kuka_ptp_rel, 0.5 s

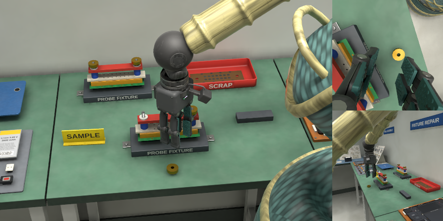R joints 137 29 49 121 -59 -62 48, 593 -64 106, -1 -1 -100, -35 93 0, 40. Torso joints 478. Camera -243 524 963, 66 -44 -61, -57 -82 -3

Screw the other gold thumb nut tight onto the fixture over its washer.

PTP_REL {A1 -8.12, A2 0.56, A3 4.50, A4 1.90, A5 -8.50, A6 -0.45, A7 -37.38}
GRIP(42.8)
SET_torso({t1 -0.9})
